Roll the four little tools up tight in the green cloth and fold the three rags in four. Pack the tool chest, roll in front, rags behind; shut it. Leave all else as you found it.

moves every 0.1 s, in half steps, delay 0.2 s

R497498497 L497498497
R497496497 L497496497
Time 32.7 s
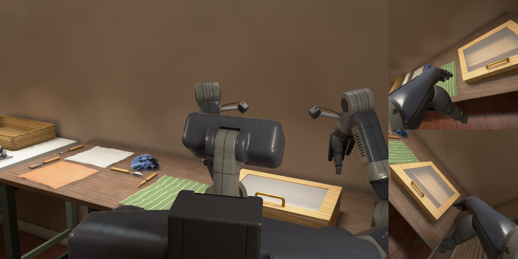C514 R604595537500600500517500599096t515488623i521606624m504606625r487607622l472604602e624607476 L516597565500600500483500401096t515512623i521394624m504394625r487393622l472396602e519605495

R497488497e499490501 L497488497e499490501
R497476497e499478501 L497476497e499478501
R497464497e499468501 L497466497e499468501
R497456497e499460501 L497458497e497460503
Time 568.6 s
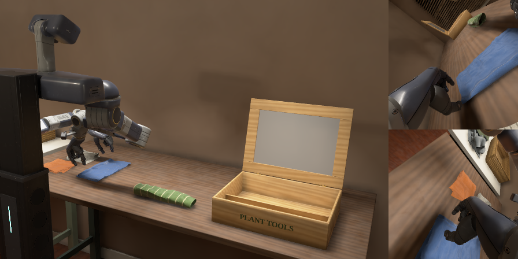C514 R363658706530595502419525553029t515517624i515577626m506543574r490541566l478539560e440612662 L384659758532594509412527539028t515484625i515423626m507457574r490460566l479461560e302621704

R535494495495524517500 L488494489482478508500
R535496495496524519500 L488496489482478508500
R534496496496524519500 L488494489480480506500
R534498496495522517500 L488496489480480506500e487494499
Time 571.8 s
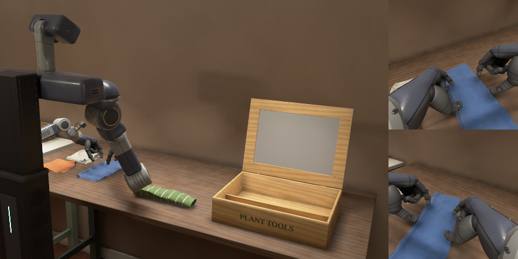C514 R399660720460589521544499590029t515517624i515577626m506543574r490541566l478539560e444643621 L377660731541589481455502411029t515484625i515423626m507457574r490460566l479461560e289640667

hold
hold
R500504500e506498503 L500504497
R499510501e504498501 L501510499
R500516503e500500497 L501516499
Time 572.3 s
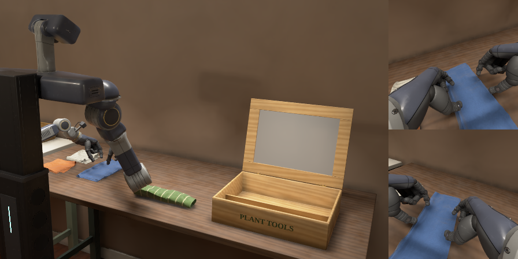C514 R399660720460589521545499589029t515517624i515577626m506543574r490541566l478539560e444643621 L377660731541589481455502411029t515484625i515423626m507457574r490460566l479461560e290640666

R500520503e497502497 L501520499
R500524503e497502497 L501524499
R500524503 L501524499500500500500
R500526503 L501526499
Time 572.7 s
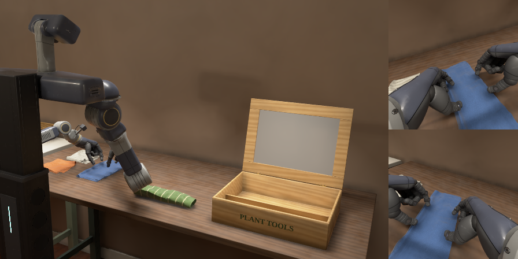C514 R399664721460589521545499589029t515517624i515577626m506543574r490541566l478539560e444643621 L377664731541589481455501411029t515484625i515423626m507457574r490460566l479461560e290640665

R499526501 L501526499
R500524500 L501524499
R501520499 L499520499
R501516499 L499514499
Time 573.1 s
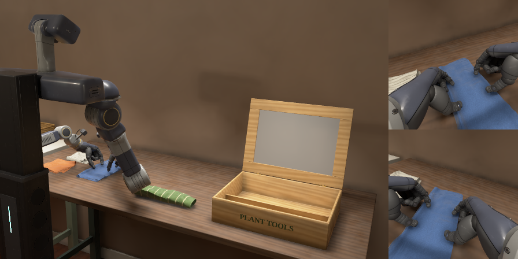C514 R399670722460589521545499589029t515517624i515577626m506543574r490541566l478539560e443643620 L378670731541589480455501411029t515484625i515423626m507457574r490460566l479461560e291641663

R500510497 L500508497
R500506497 L500508497
Rt499499500
hold
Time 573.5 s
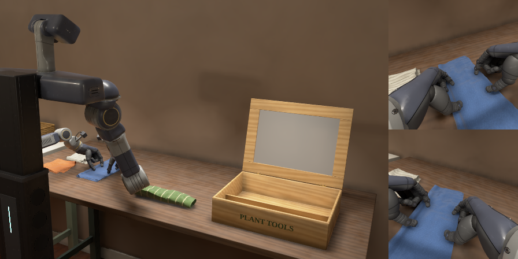C514 R399672722460589521545499589029t516517624i515577626m506543574r490541566l478539560e442644618 L377672731541589481455501411028t516483624i515423626m507457574r490460566l479461560e292642662

Ri499500499 L503506497t498501500
Rt499504500i500495499 L503506497500500500500t498495500i500505500
Lt498494500i500506500
Ri500496500 Lt499495500i500506500
Rt499504500i500497500 Lt499495500i500507500
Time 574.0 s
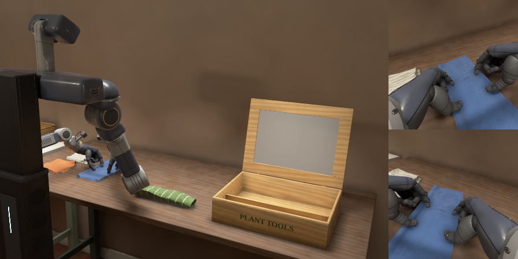C514 R399672722460589521545499589027t516518624i515575625m506543574r490541566l478539560e442644618 L377672731541589480455501411027t516482624i515425626m507457574r490460566l479461560e292642662

Ri500497500 Lt498495500i500507500
Rt499504500i500496500 Li500507500
Rt498504500 Lt498495499i500508499
Rt498504500i499497500 Lt498494499i500509499
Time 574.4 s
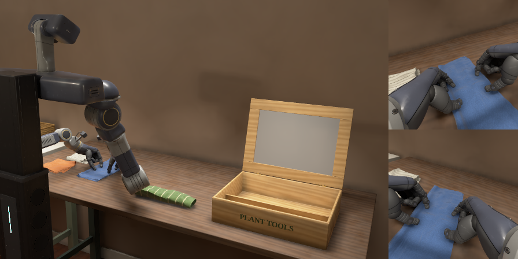C514 R399672722460589521545499589023t517520624i516572625m506543574r490541566l478539560e442644618 L378672732541589480455501411020t517479625i515431626m507457574r490460566l479461560e292642662

Rt498504500i499496500 Lt498495500i500508500
Rt498504500 Lt498496500i500506500
Rt498505500i500496500 Lt498496500i501507499
Rt498505500i500495500 Lt498495500i501509499
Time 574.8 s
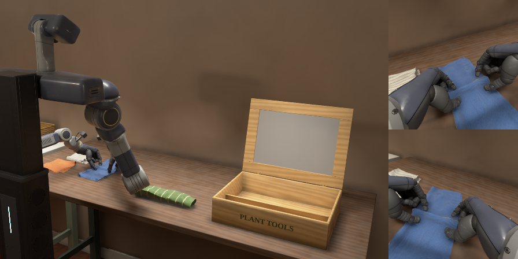C514 R399672723460589521545499589018t517523625i515569625m506543574r490541566l478539560e442644618 L378672732542589481455502411011t517474624i515438626m507457574r490460566l479461560e292642662

Rt498505500i500495500 Lt498495500
Rt498505500i500495500 Lt498495500i501505500
Rt498505500i500495500 Lt498494500i501505499
Rt498505500i500494500 Lt498494500i501505499
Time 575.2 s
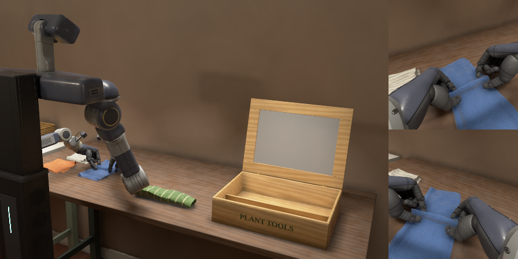C514 R399672722460589521545499589012t517528625i515565626m506543574r490541566l478539560e442644618 L377672731541589480455501411004t517470625i516447626m507457574r490460566l479461560e292642662

Rt498506500i500494500 Lt498493500i501505499
Rt498506500i500494500 Lt497492499
Rt498506500i501494500 Lt497493498i500503499
Rt498507499i501493499 Lt498487495i501510496m500500498r500500498l500500498
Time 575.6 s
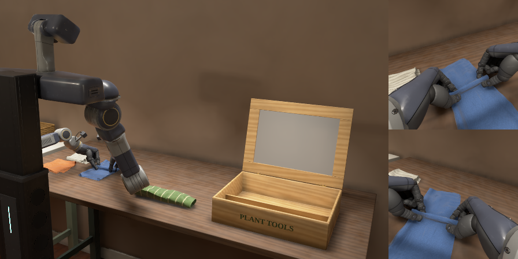C514 R399672723460589522545499589004t517533625i516560626m506543574r490541566l478539560e442644618 L378672731541589480455501411000t518467626i517450625m507457574r490460566l479461560e292642662

Rt498508499i501492499 Lt499481493i503517493m500500497r500500497l500500497
Rt498505498i501494498 Lt499479492i503518492m500500497l501500497
Rt499512496i502487496m500500499r500500499l500500499 Lm500500497r500500497l501499497
Rt500518494i503482494m501500497r500500497l501500497 Lm500500497r500500497
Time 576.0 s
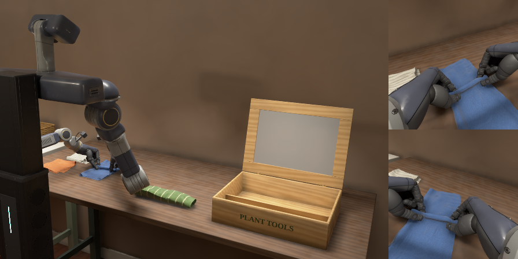C514 R399672723460589522545499589000t517536626i516557627m506543574r490541566l478539560e442644618 L378673731541589480455501411000t518465625i517450625m507457572r490460565l479461558e292642662

Rt500523492i503480492 Lm500500497l500500498
Rm500500497r500500497 Lm500500497r500500497l500500498
Rm500500497r500500497l501500498 Lm500500497l500500498
Rm500500497l500500498 Lm500500497r500499497l500499498
